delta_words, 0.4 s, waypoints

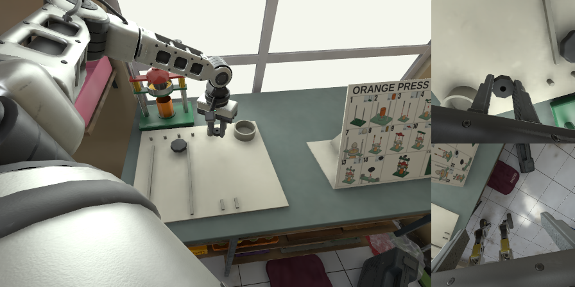R 466 134 131, 0 100 0, 75 0 -66, 110. L 5 462 471, 0 100 0, -90 0 43, 29. Base. Head 41 48. Camera 540, 0 74 67, 100 0 0

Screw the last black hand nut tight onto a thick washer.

R up 1 L left 64 up 85 away 21 ccw 25 close 10 B500500500
